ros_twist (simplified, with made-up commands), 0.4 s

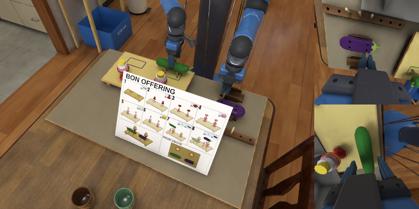R 344 -52 871, 1 0 -100, -100 0 -1, 64. L 417 218 854, 9 -1 -100, 0 -100 1, 7. Base. Camera 1095 247 1595, -53 -29 -80, -44 90 -3

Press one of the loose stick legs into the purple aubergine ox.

right_twist: {linear: {x: 0.000, y: 0.000, z: 0.000}, angular: {x: 0.00, y: 0.00, z: 0.00}}
right_gripper: {position: 0.064}
left_twist: {linear: {x: 0.004, y: -0.003, z: -0.027}, angular: {x: 0.02, y: -0.02, z: 0.00}}
left_gripper: {position: 0.000}
cmd_vel: {linear: {x: 0.000, y: 0.000}, angular: {z: 0.000}}
